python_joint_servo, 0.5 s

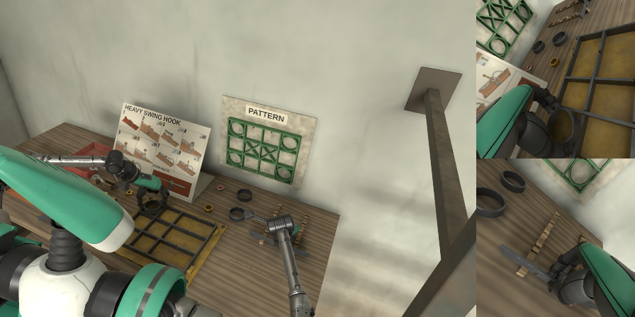R joints -29 83 55 117 69 -66 34, 525 -425 24, 0 0 -100, 99 -16 0, 0, tips 15 40 124, 23 54 125, 5 55 125, -10 41 58, -20 38 54. L joints 130 46 -106 111 98 -49 11, 537 40 48, -2 1 -100, -59 81 2, 56, tips 16 -7 124, 23 -78 125, 6 -78 126, -10 -43 56, -22 -42 51. Torso joints 102. Base. Camera -197 -429 851, 80 18 -57, 26 -96 6
right.servo_j([-0.504, 1.446, 0.951, 2.044, 1.203, -1.153, 0.591])
right.gripper.move(0.000)
right.move_thumb(0.015, 0.040, 0.124)
right.move_index(0.023, 0.054, 0.125)
right.move_middle(0.005, 0.055, 0.125)
right.move_ring(-0.010, 0.041, 0.058)
right.move_little(-0.020, 0.038, 0.054)
left.servo_j([2.273, 0.795, -1.847, 1.936, 1.703, -0.854, 0.198])
left.gripper.move(0.056)
left.move_thumb(0.016, -0.007, 0.124)
left.move_index(0.023, -0.078, 0.125)
left.move_middle(0.006, -0.078, 0.126)
left.move_ring(-0.010, -0.043, 0.056)
left.move_little(-0.022, -0.042, 0.051)
torso.move(0.102)
base.move(0.000, 0.000, 0.000)

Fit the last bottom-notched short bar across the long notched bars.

right.servo_j([-0.451, 1.456, 0.993, 2.073, 1.283, -1.218, 0.521])
right.move_thumb(0.018, 0.064, 0.113)
right.move_index(0.020, 0.041, 0.119)
right.move_middle(0.006, 0.044, 0.119)
right.move_little(-0.019, 0.038, 0.055)
left.servo_j([2.272, 0.800, -1.849, 1.942, 1.695, -0.847, 0.201])
left.gripper.move(0.043)
left.move_thumb(0.015, -0.008, 0.124)
left.move_little(-0.021, -0.041, 0.051)
